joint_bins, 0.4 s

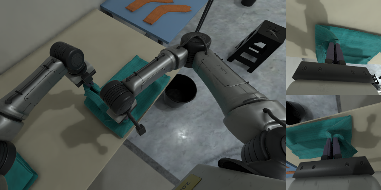R joints 72 29 -83 128 76 -98 83, 360 -63 149, 0 0 -100, -23 97 0, 5. L joints 83 10 -89 74 83 -88 -102, 579 -13 148, 0 0 -100, 23 -97 -1, 4. Torso joints 328. Base. Head -37 66. Camera 207 -36 653, 32 -24 -92, -60 -80 0

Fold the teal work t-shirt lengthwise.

126 146 129 132 126 132 114 0 127 109 126 104 128 131 123 0 128 128 128 128 128 128
